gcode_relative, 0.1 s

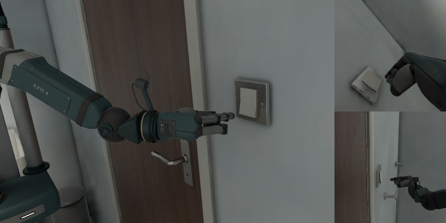R 600 478 1226, 25 97 -7, 97 -24 4, 0, tips 21 44 80, 17 48 124, 6 44 74. Camera 1025 95 1418, -83 48 -28, 53 84 -11

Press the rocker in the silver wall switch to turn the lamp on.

G91 G1 X0.2 Y0.8 Z-1.0 A0.9 B0.0 C0.0 S0.0
